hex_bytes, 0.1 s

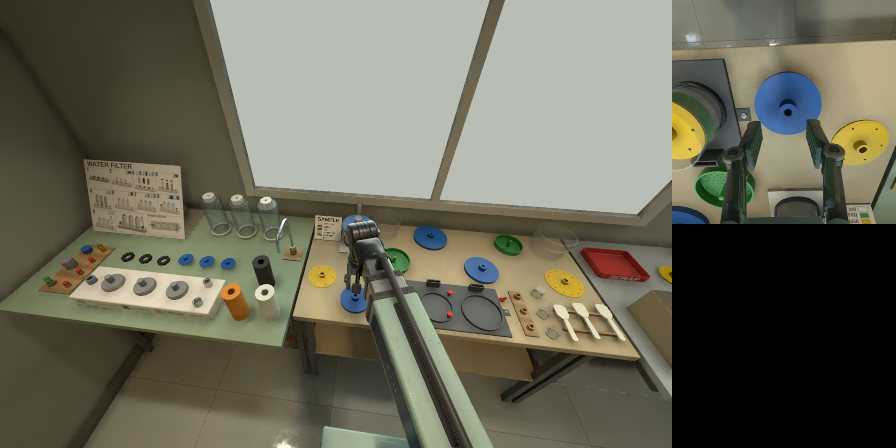R 70 716 491, 1 100 0, -99 1 13, 48. Base. Camera 801, 0 67 74, 100 0 0

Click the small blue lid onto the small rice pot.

8008008008008008007FA800800800
